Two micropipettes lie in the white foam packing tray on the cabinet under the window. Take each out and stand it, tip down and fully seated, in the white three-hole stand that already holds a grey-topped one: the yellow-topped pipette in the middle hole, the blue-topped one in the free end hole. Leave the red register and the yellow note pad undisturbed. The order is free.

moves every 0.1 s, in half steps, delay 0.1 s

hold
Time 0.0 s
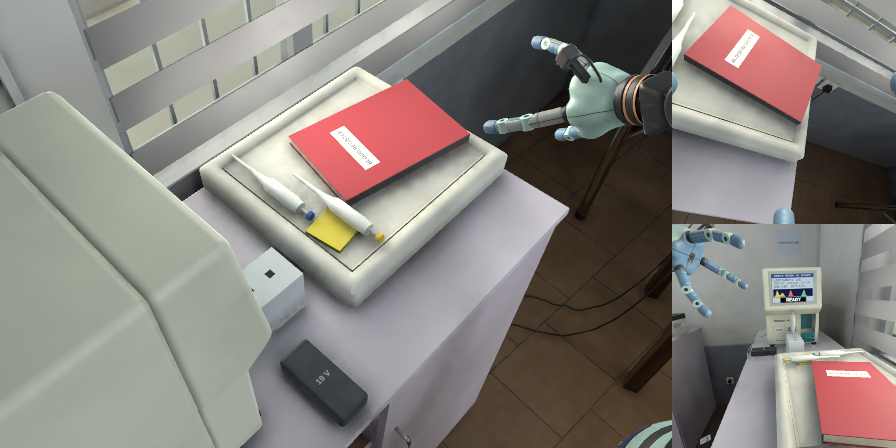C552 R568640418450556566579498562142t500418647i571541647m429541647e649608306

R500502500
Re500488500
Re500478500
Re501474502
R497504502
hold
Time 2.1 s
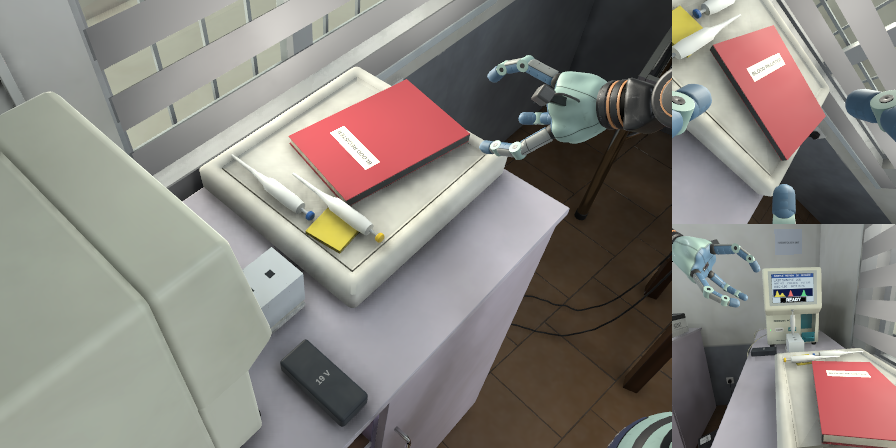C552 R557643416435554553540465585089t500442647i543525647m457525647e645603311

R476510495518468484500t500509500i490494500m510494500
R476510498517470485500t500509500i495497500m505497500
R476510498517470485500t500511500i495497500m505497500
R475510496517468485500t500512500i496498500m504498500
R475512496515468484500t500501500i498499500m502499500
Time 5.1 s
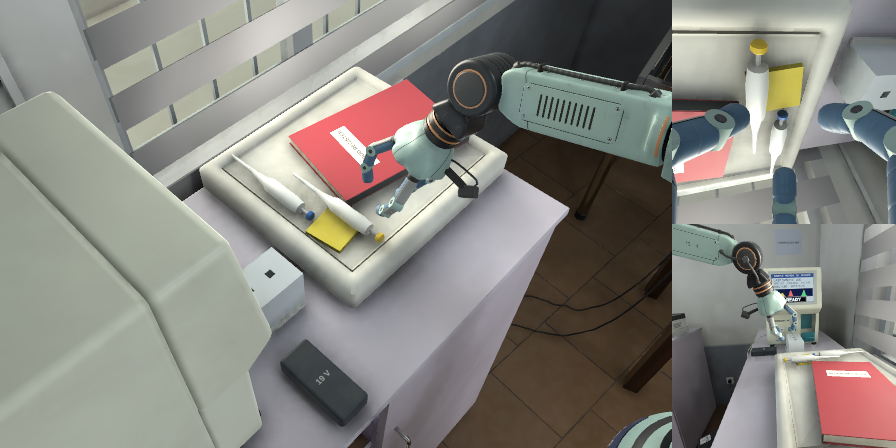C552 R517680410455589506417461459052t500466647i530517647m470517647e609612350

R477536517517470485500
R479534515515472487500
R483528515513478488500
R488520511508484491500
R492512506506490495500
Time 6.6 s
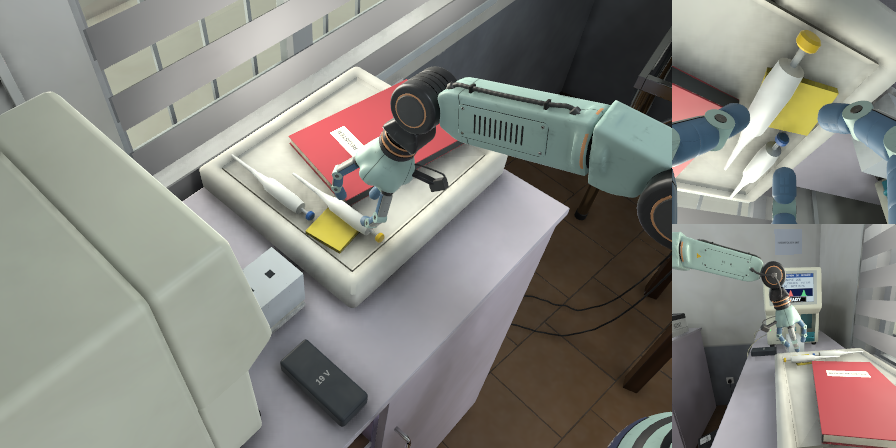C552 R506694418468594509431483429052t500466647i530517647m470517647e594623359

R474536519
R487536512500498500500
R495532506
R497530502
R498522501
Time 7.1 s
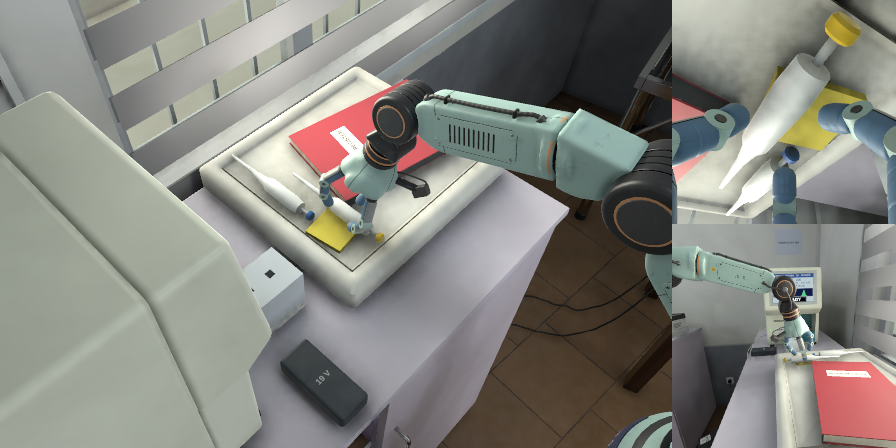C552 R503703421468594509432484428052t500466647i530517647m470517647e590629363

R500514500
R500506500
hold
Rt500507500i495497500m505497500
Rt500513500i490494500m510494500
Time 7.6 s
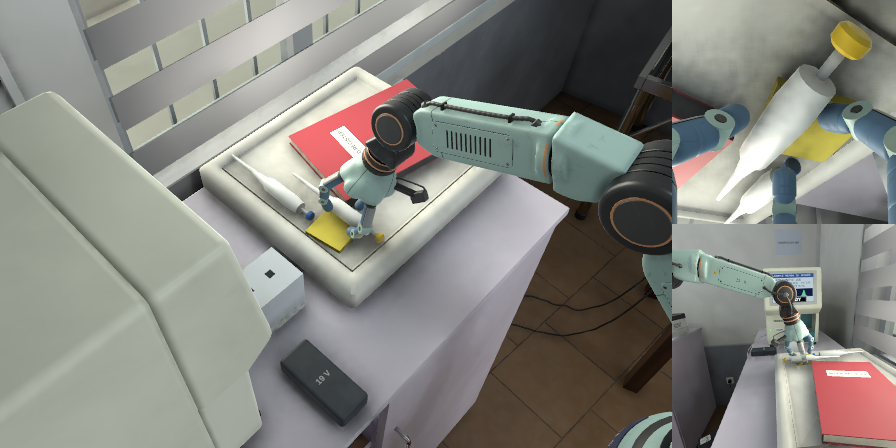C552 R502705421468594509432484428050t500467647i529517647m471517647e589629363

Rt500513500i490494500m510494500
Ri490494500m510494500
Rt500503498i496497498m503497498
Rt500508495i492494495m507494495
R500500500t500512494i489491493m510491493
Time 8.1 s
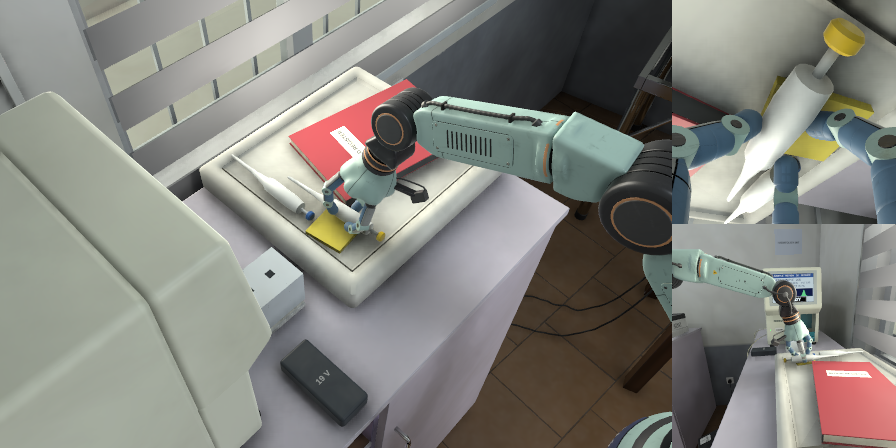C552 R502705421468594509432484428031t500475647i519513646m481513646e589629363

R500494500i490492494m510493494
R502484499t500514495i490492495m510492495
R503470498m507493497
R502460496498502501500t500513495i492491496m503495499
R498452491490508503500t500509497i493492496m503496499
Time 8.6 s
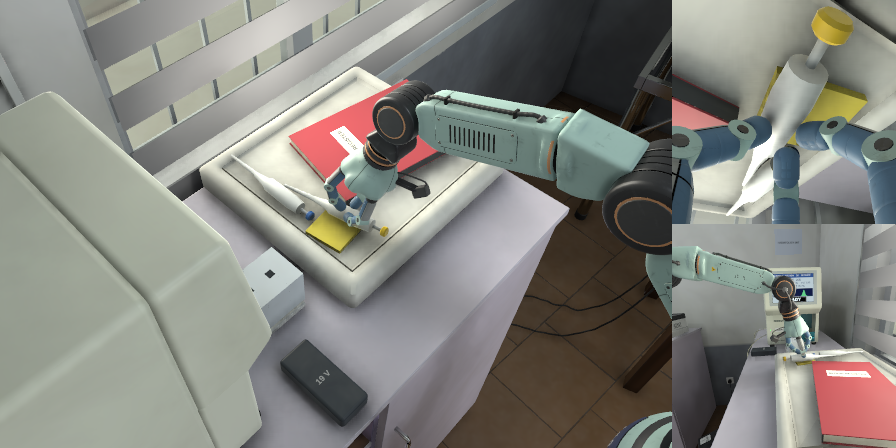C552 R503700421468594509432483429009t500486643i510508642m491506641e590628363

R495448486482514503500t500504499m503497499
R494450485479518505500t500495505i506504506m494503506
R494472489488512504500t500495505m495503506
R498492497496504501500t500497504i504503505m497502505
Rt500503501i499500502m502499501
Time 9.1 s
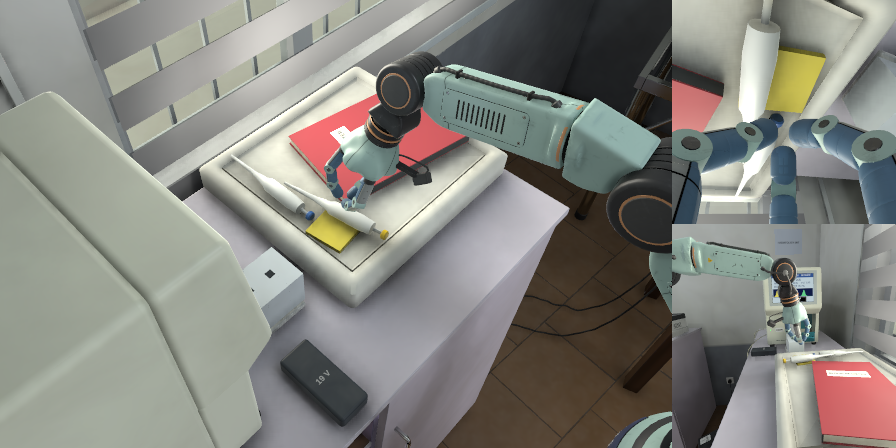C552 R502690418465594501425473439012t500486646i512507646m488507646e591627363

Rt500505500i497498501m504498500
R500500500t500505500i496498500m505498500
Rt500505500i496497500m504498500
Rt500503500i498498500m502499500
R502500499500498500500t500485500i512506500m488507500
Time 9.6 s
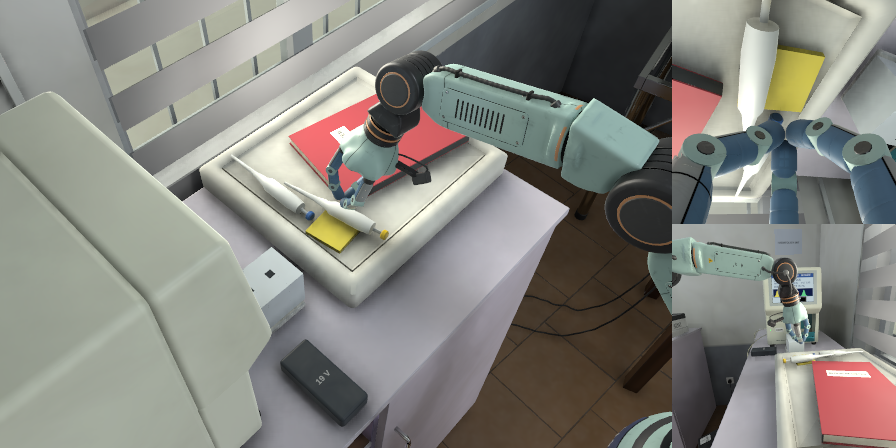C552 R501690418465594501425473439001t500492647i508505647m492505647e591628363

R504502499503496500500t500478500i522513500m478513500
R509502498504492499500t500478500i520512500
R512502496506488498500t500485500
R513502498506486498500
R513502498507486500500
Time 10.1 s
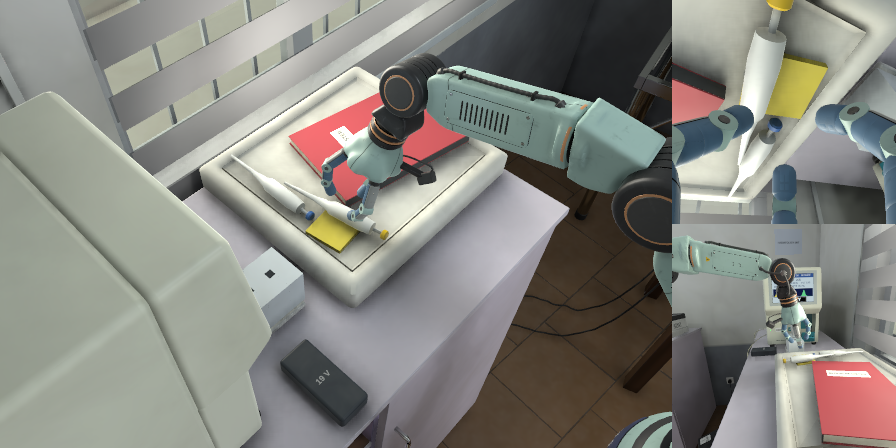C552 R504690417466594502431476432051t500466647i529517647m471517647e593626362

R515504497507486500500
R514504495506486498500
R514502495506486498500
R513504498506486498500
R513504498506486498500
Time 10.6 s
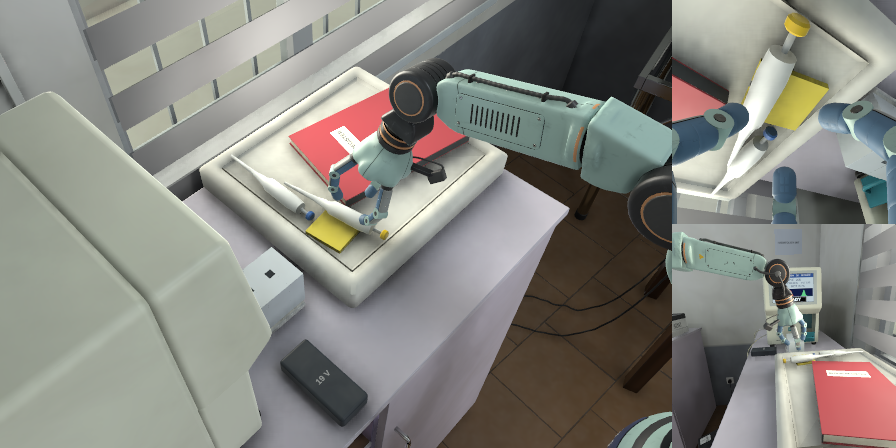C552 R508691416467594503440481422053t500465647i530517647m470517647e595623360

R509502498504490499500
R504500499503494500500
hold
hold
R500502500
R494508505
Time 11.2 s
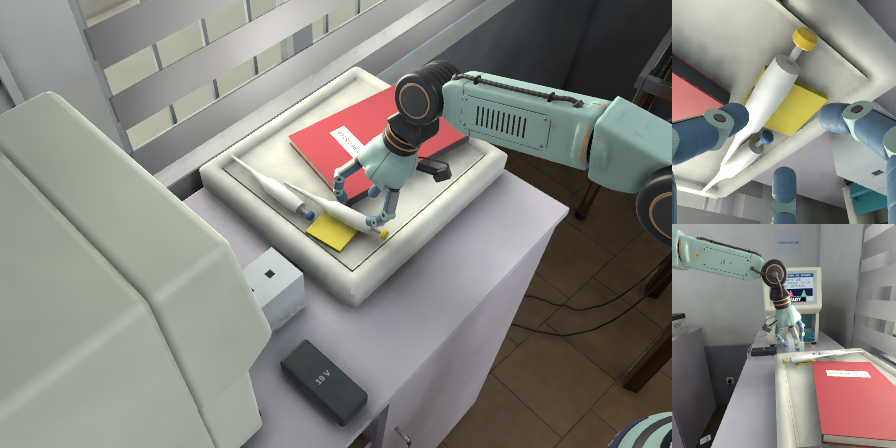C552 R509691416467594503445483418053t500465647i530517647m470517647e596622359

R486518511
R477530517
R476536518
R481536514
R489532508502502499500
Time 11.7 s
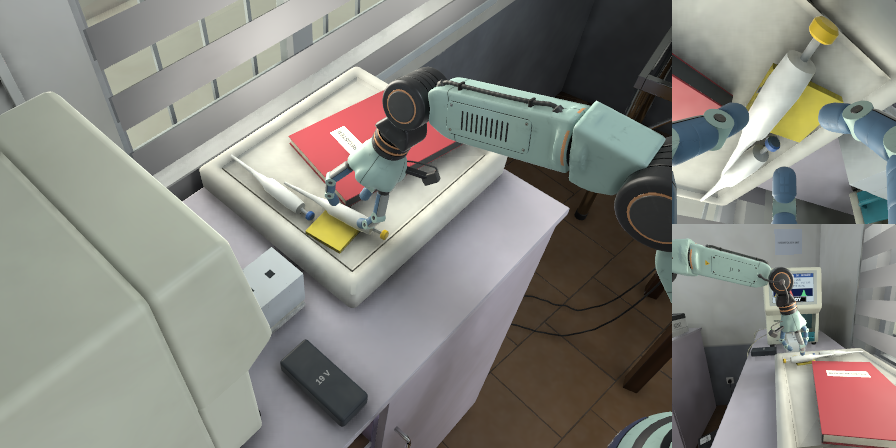C552 R504698419467594503445483418053t500465647i530517647m470517647e591628363

R495528504
R497528500
R497522500
R498514501
hold
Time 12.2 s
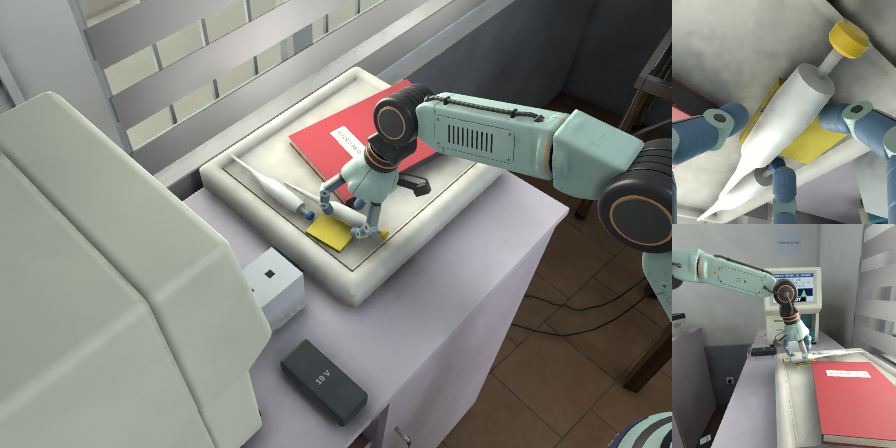C552 R503705420467594504444484419053t500465647i530517647m470517647e589629364

hold
Rt500507500i494497500m506496500
Rt500513500i489494500m511493500
Rt500513500i489493500m511493500
Rt500507499i494496499m505497499
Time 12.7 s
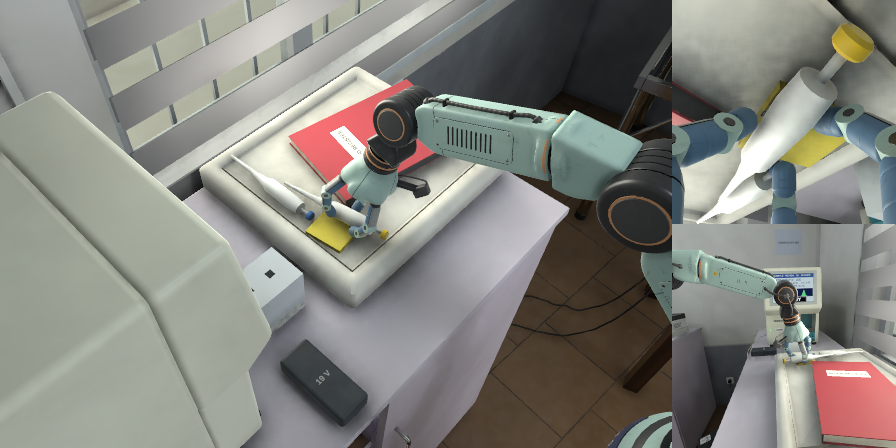C552 R503706420467594504444484419036t500474648i523514648m478513647e589629364

Rt500504497i495496497m505497497
R500502500t500509495i490492494m510493494
R500500500t500512494i487490492m512491493
R502494499t500513495i490491494m509492495
R502484499t500515494i493491496m506491496
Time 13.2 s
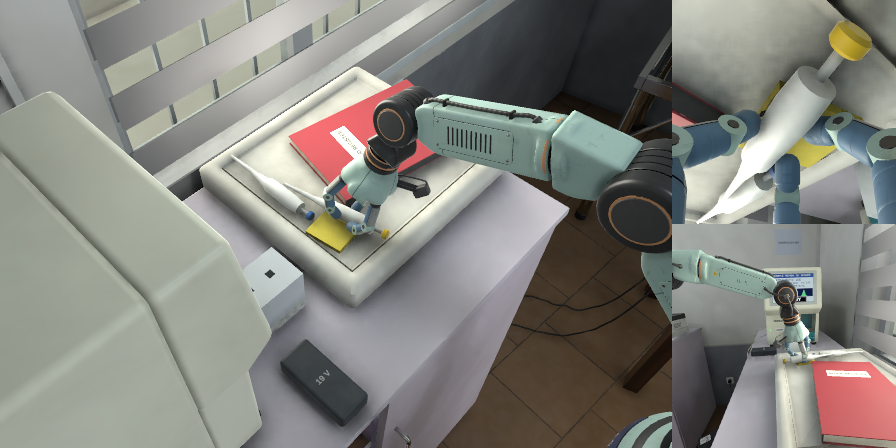C552 R503705420467594504444484419026t500474646i515512644m486512644e590629364

R502470499498500501500t500514495i496491498m503491498
R502458496497502502500i497490498
R498450491491508502500m502490498
R495446486484514502500
R493450483480518503500i497489496m501490497
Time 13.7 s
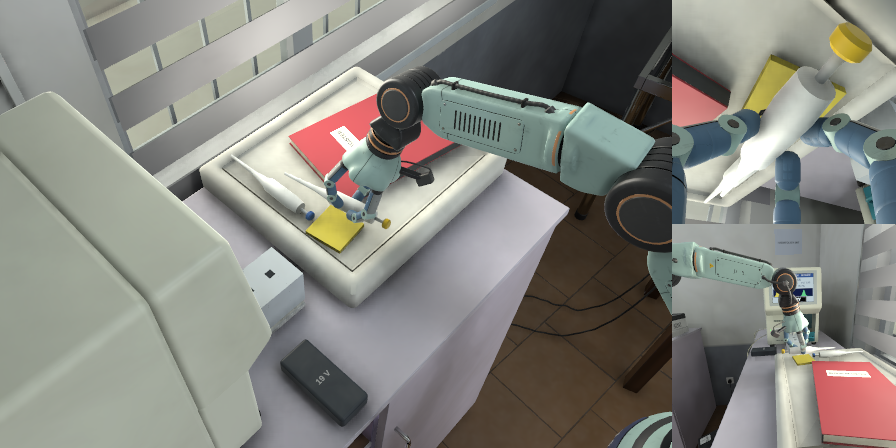C552 R503694418466594500440478423025t500474647i515512645m486511644e591628364

R491454484478520504500
R493466488482516503500i498489497m500490497
R496476491488510504500
R498488494494506502500t500515494i499490497m499490498
R499496498
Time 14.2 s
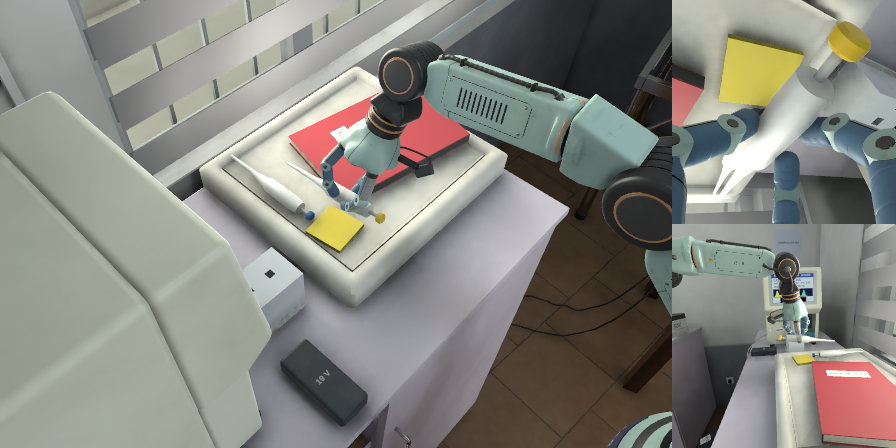C552 R501686415463592492431466436025t500473647i515511645m486510644e591628364

Ri500489497m498490498
hold
hold
R499496498496504501500
R495494494491508502500
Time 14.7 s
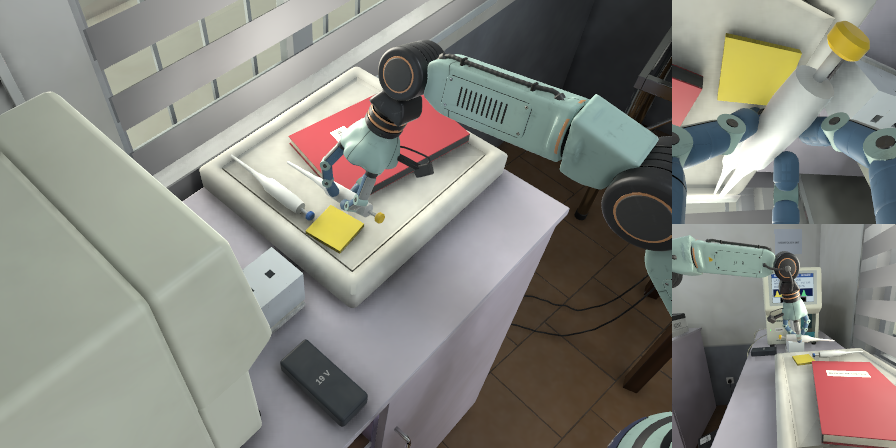C552 R501685415463592491430465437026t500473647i515510644m486510644e591629365

R492490489485514503500
R489486486479520505500
R488484484476524505500
R487484482474524505500t500516493i500490498m498490499
R486484481474526505500
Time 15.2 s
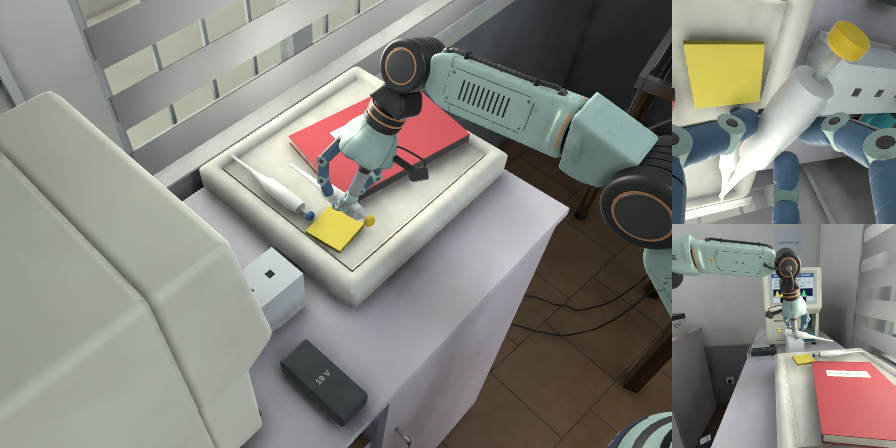C552 R498682410456588481422452459026t500473647i515510644m486510644e591629366

R484484482474526505500
R487482482472526506500
R487482482473526507500
R487482482475524506500
R487484480474524505500
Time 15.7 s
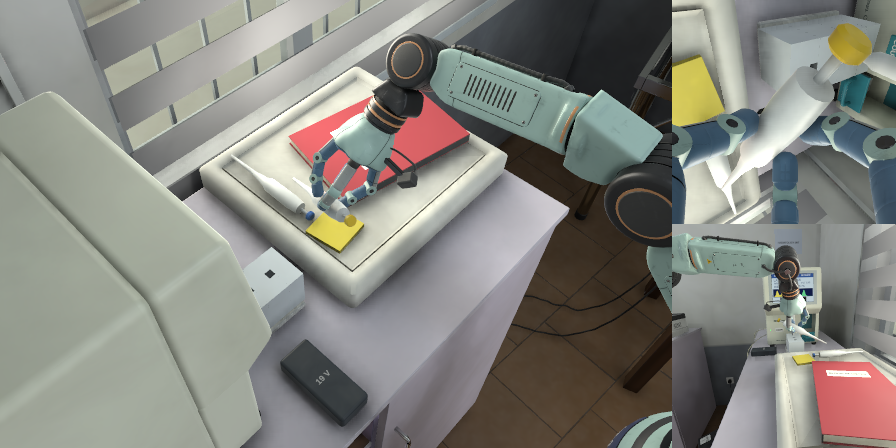C552 R494677406447580472419442489026t500473647i516511645m485510645e592628366

R486484481474526505500
R487484482475526506500
R486482481473526507500
R487482480474524505500
R486484481474524505500
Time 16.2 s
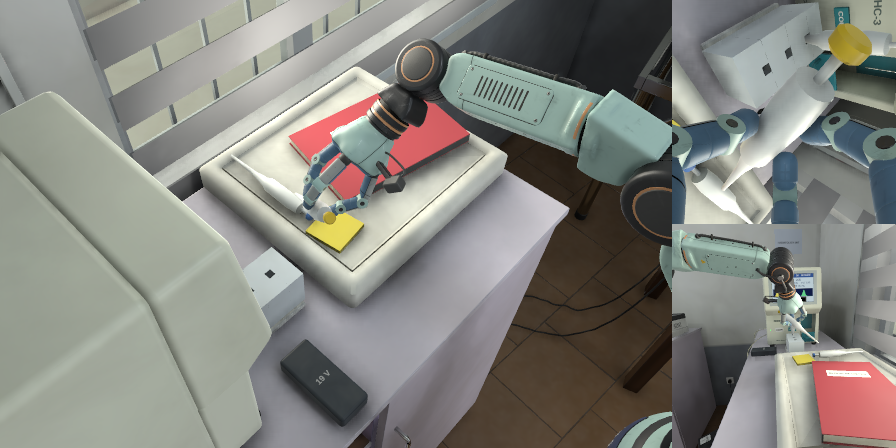C552 R490673400436569468424440524026t500473647i516511645m485510645e595625363

R486484481475526506500
R487482480475526506500
R486482478472526506500
R486484478474524505500
R485482479475524506500
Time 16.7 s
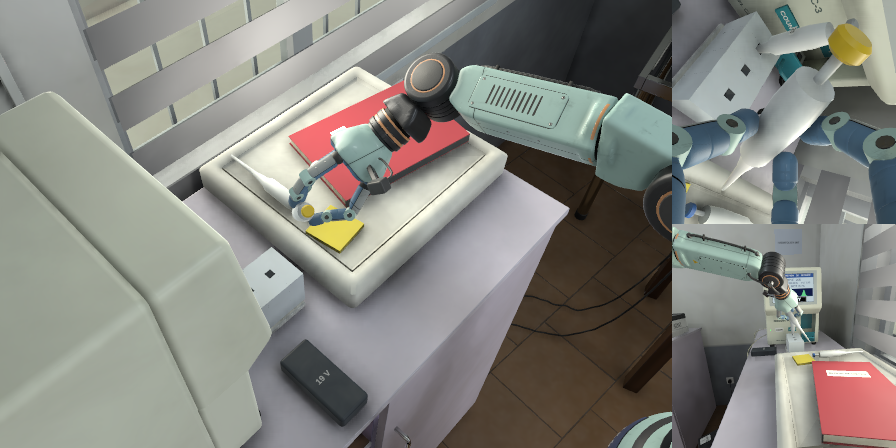C552 R485667394424557469437448558026t500473647i516511645m485510645e599620358

R485482479475526506500
R487484480474526505500
R486484478472526506500
R483484480475524506500
R483486480475524506500
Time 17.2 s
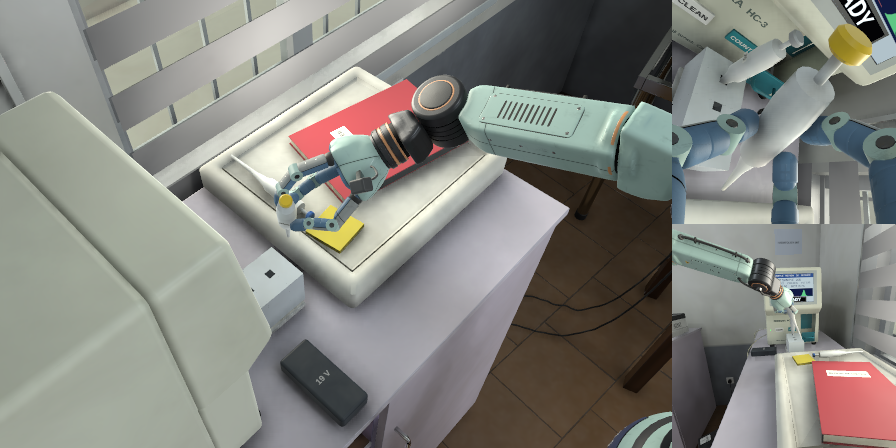C552 R481663389415546475455461580026t500473647i516511645m485510645e602617354

R480488480474526505500
R479490481474526505500
R477492482475526506500
R471498484475524506500
R468504487474524505500
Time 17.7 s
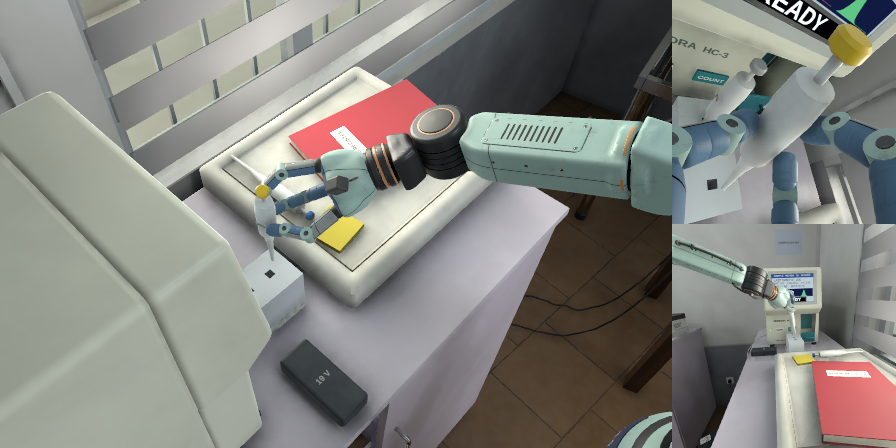C552 R474660384407536487481484597026t500473647i516511645m485510645e603614348

R466508491476522505500
R468508491481520504500
R478508494487514502500
R488506497491508502500
hold
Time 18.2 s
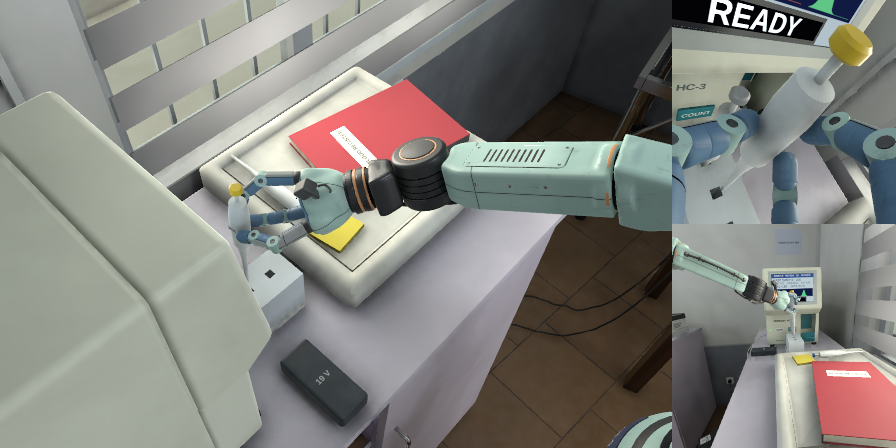C552 R467662382405532496496500600026t500473647i516511645m485510645e600615347

R498500501
hold
R500500500
hold
R499502498500502500500
R497506500500502497500
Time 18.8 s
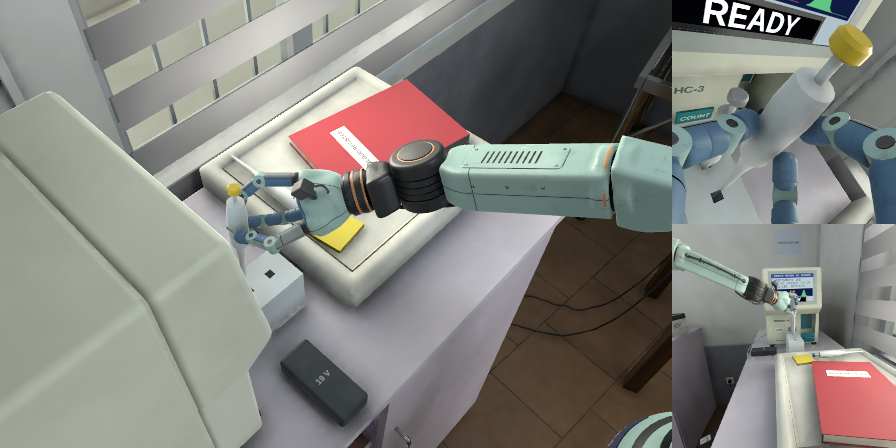C552 R466662382405532497497501600026t500473647i516511645m485510645e599615347

R497508500
R498510501499500496500
R498510501501500494500
R497508500
R499508498500500497500
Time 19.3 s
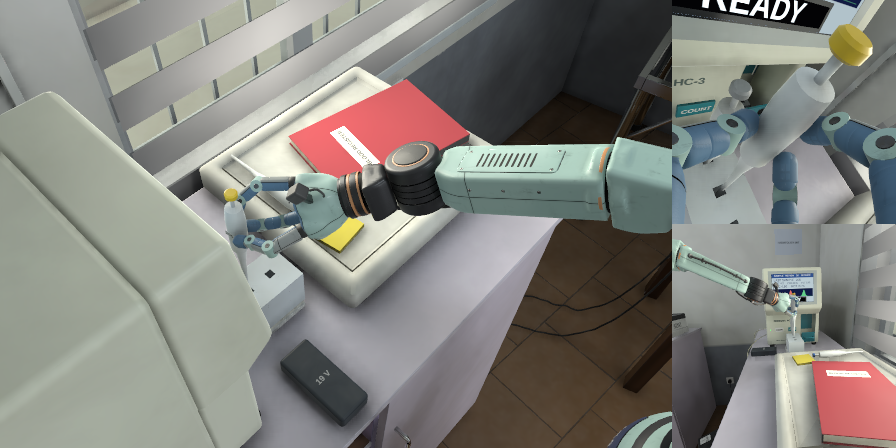C552 R466665382406535498498500600026t500473647i516511645m485510645e598616347

R500510500
R500510500
R500510500
R500510500
R501508502
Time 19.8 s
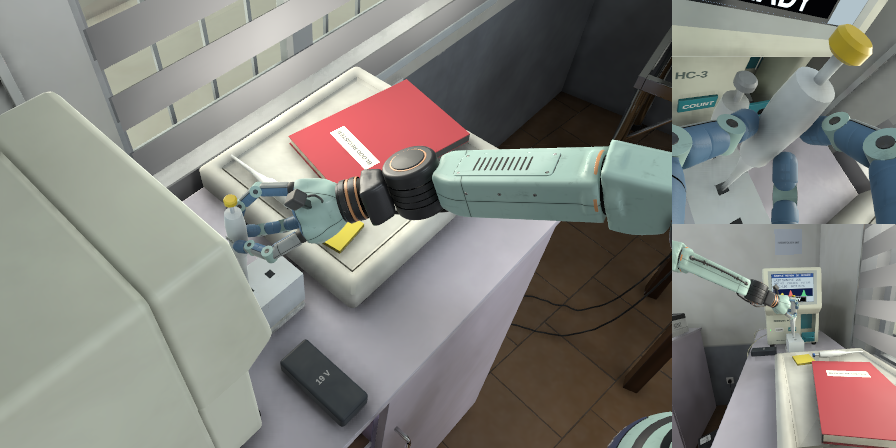C552 R466667382407536498498500600026t500473647i516511645m485510645e597616347

R501506502
hold
hold
hold
R500508500
R500518500
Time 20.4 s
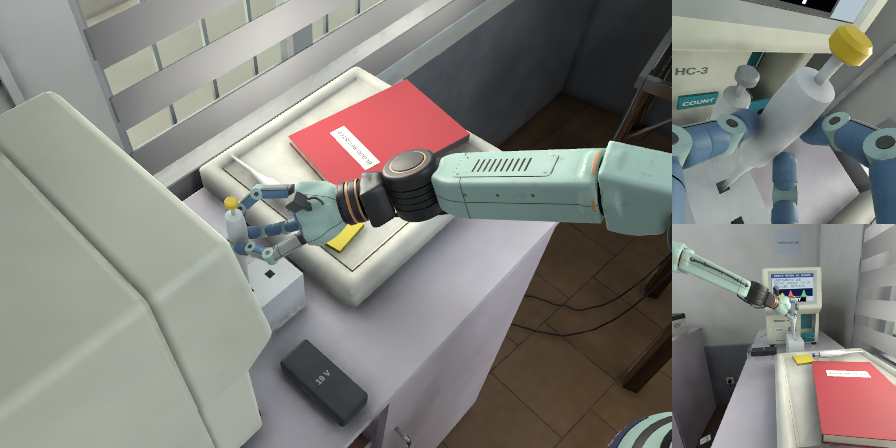C552 R466669382407536498498500600026t500473647i516511645m485510645e597617347

R499530498
R499536498
R499540498
R500540500498500501500
R500540500
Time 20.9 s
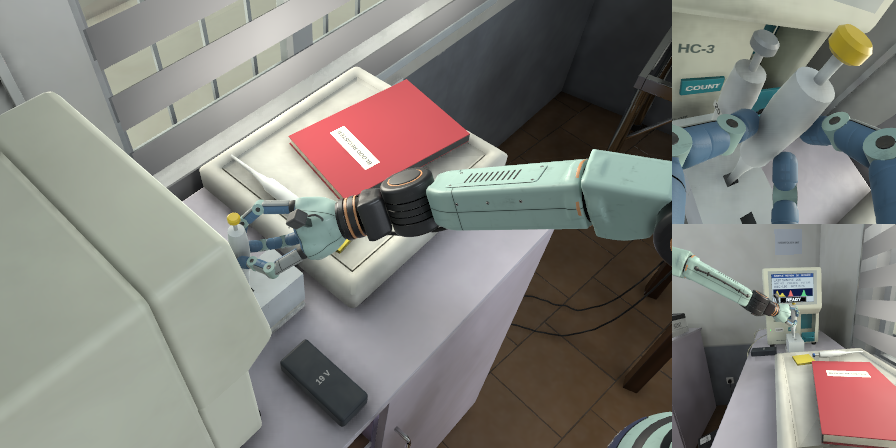C552 R465678382407536498498500600026t500473647i516511645m485510645e595618348

R500538500
R502530499
R500520500
R500512500
R500508500
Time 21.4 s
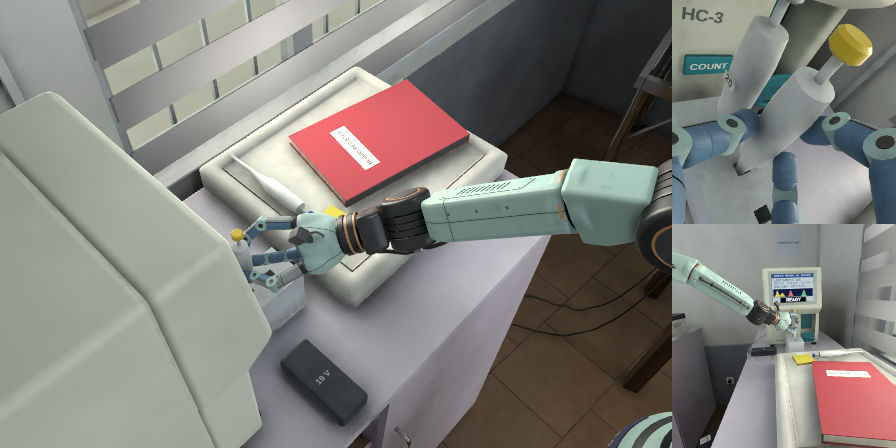C552 R465686382407536497498501600026t500473647i516511645m485510645e592621350

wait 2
Rt500508497i499496499m501496499
R500500500t500501500i499500500m499500500
Rt500498500i502501500m498501500
R502500499t500496500i504501500m496502500
R503500500t500491500i511504501m489506501
R504500499t500492499i513505501m489506501
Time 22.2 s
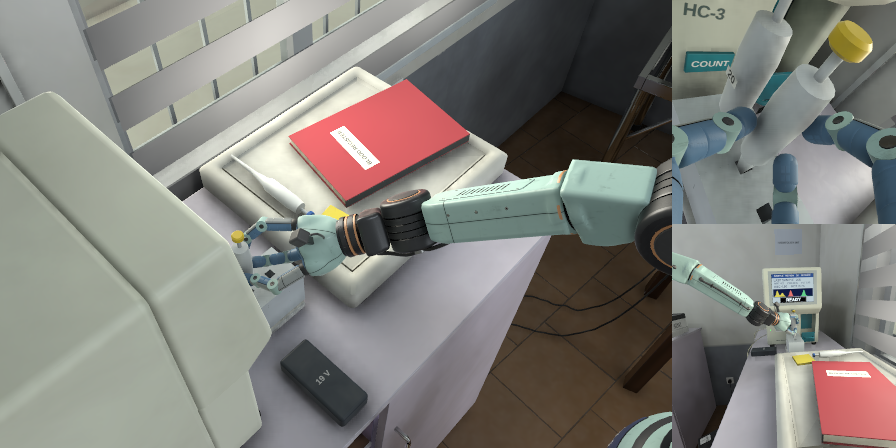C552 R466687382407536497498501600036t500468647i520513645m481512645e592621350

R510498500t500497500i509504501m491504501
R520496500t500501500m495502501
R542494504
R561492505504498499500i501501500m498501500
R558490512512490496500m498501500
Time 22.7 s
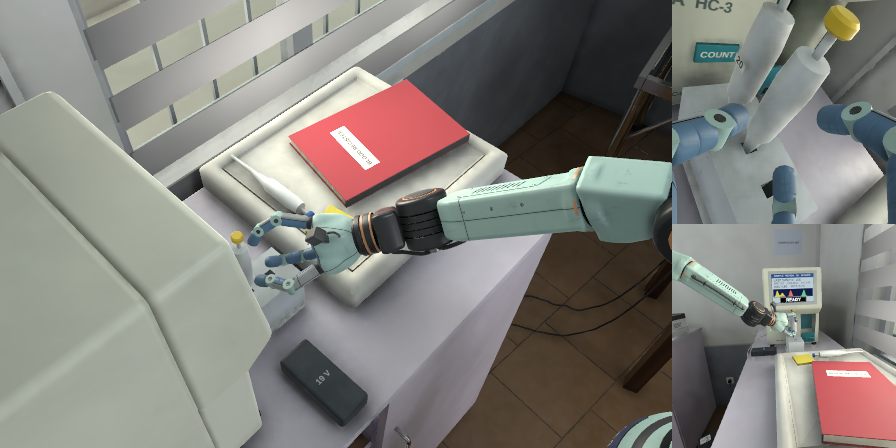C552 R475686382407536497497500600051t500466647i529517646m472517647e598617349

R544494520522480493500
R525500527526476491500i501500500
R509504528526476491500
R502504526528476491500
R502504526528476491500
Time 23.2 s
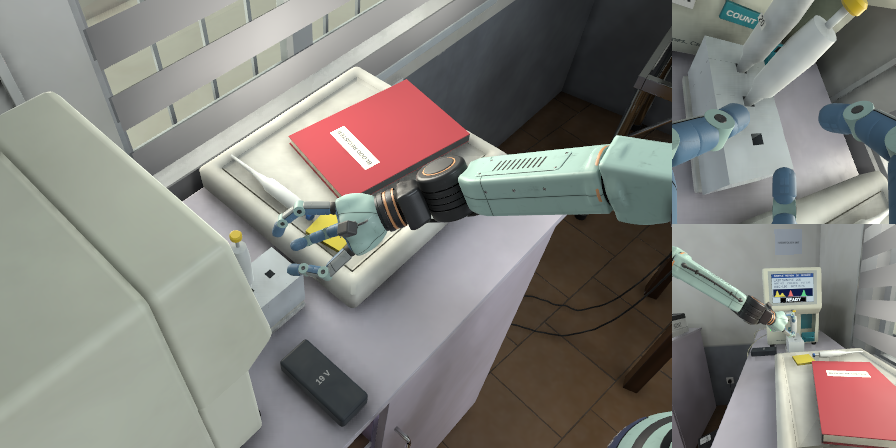C552 R481685389411544488476477594053t500466647i530517646m470517646e600617352

R503504525527476493500
R503502528527476493500
R502502526528476491500
R502504526528474491500
R503504525527476493500
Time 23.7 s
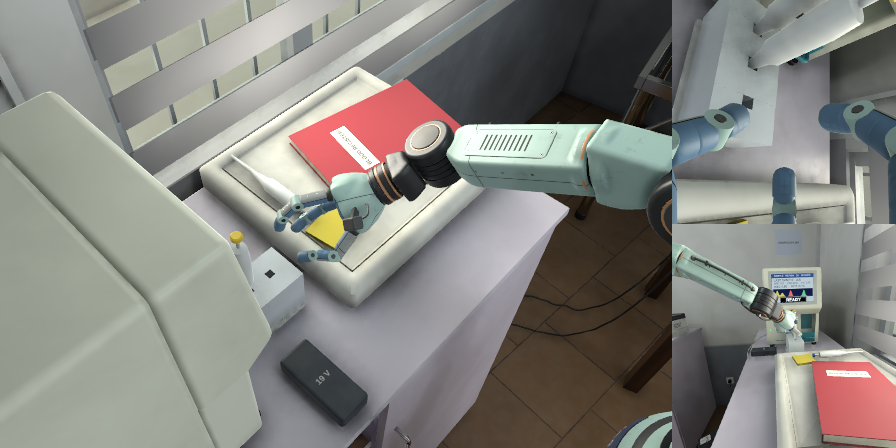C552 R482686395418554482455458579053t500466647i530517646m470517646e598620356

R503502525527476493500
R502502523528476491500
R501504522528476491500
R501502522527476493500
R502502523527476493500
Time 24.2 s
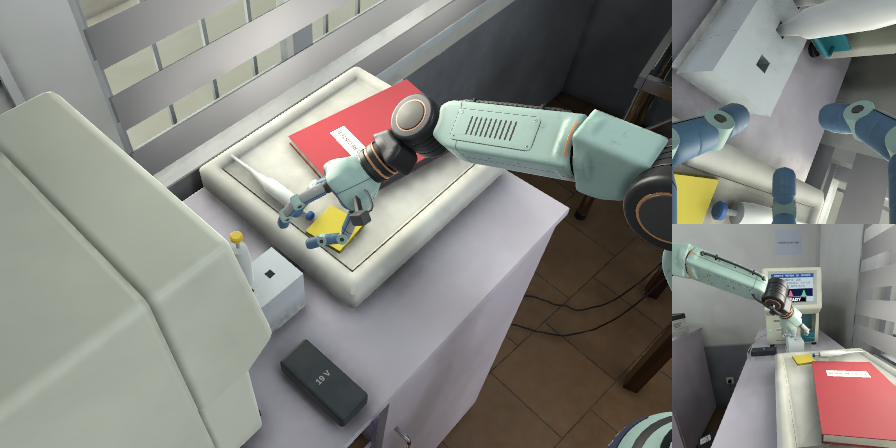C552 R483688402428566479434444550053t500466647i530517646m470517646e593625362

R502502523530476493500
R501502522530476493500
R501502519527476493500
R503504520527476493500
R503504520528476491500
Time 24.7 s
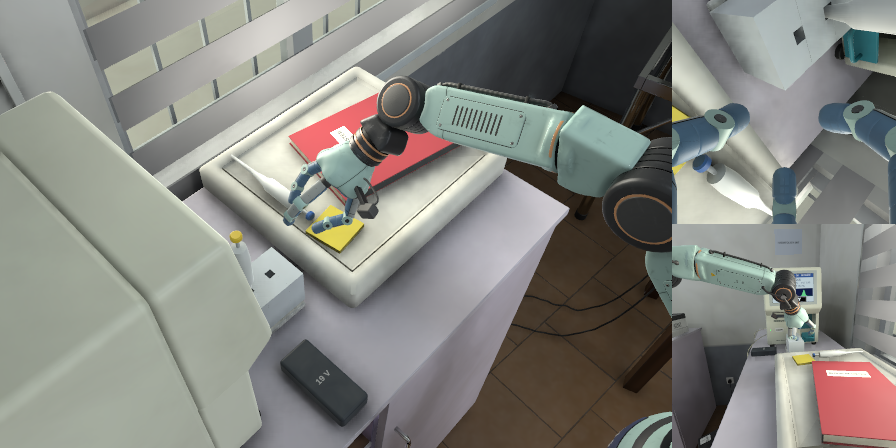C552 R484689408437576483422440517053t500466647i530517646m470517646e590629364

R501502519527476493500
R501502519527476493500
R501502519528476491500
R501502519528476491500
R501502519527476493500
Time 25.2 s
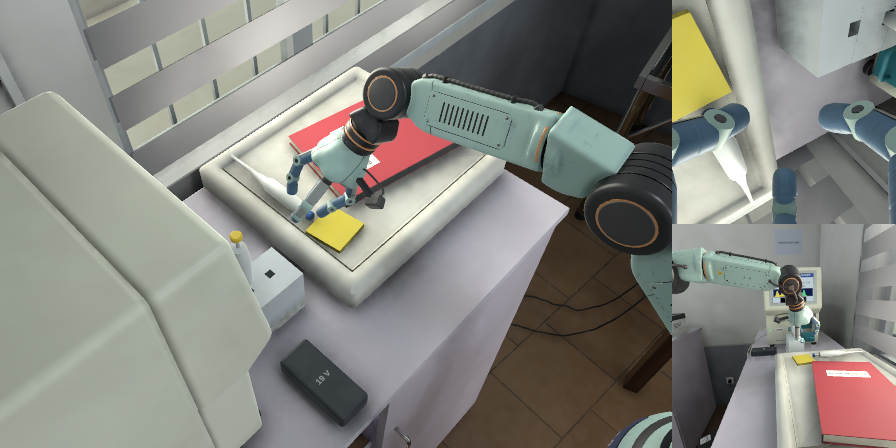C552 R485689414447584491418446483053t500466647i530517646m470517646e586633366

R501502519527476493500
R501504519528478491500
R500504517528478491500
R500502517528476491500
R501502519527476493500
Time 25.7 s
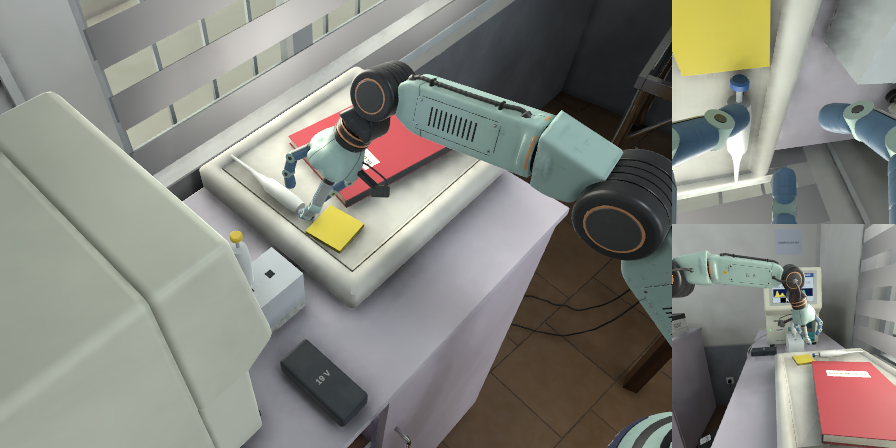C552 R485690418454589501421459455053t500466647i530517646m470517646e584635366

R503502518527476493500
R502502516525478494500
R502502513521482495500
R502502509515488497500
R500502507510492497500
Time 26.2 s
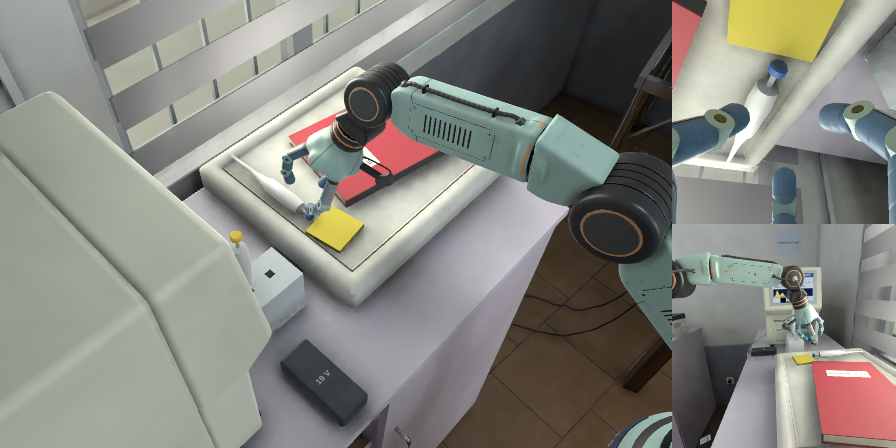C552 R486691423458590512430477432053t500466647i530517646m470517646e583635365

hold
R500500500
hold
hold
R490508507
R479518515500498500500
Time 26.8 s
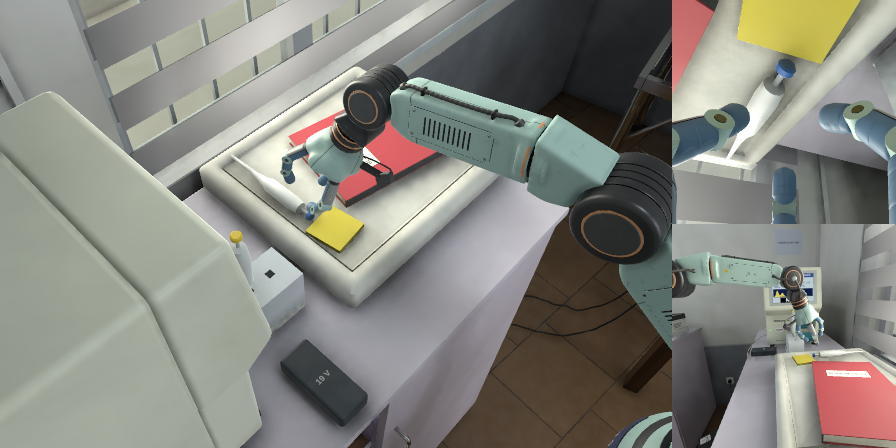C552 R486691424458590514432479430053t500466647i530517646m470517646e583635364

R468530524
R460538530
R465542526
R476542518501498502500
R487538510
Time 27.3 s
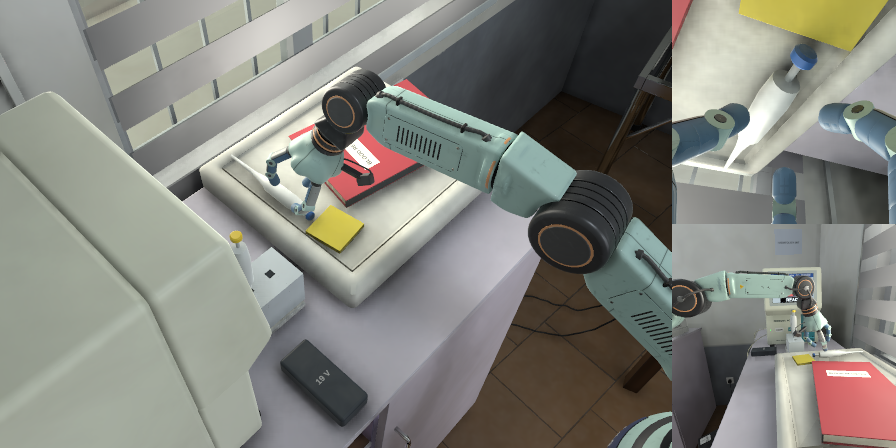C552 R477700430458590514432479429053t500466647i530517646m470518646e573652371

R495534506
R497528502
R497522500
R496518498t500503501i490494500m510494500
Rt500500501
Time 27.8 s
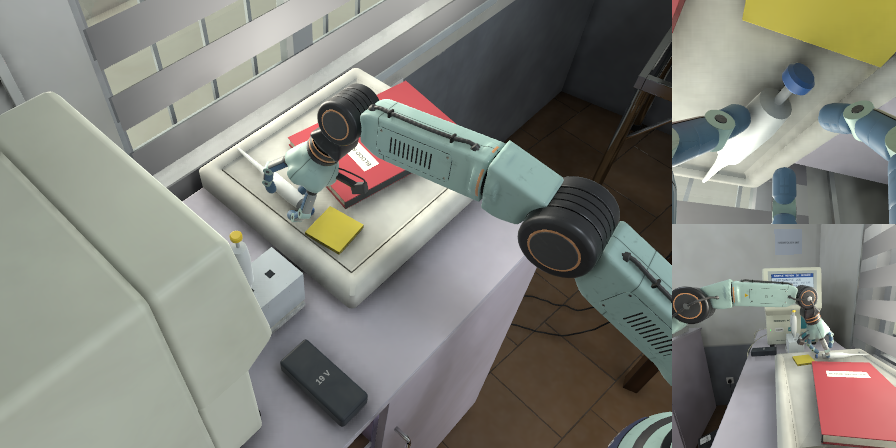C552 R476707431458590514433480429053t500465647i530517646m470517646e573653372

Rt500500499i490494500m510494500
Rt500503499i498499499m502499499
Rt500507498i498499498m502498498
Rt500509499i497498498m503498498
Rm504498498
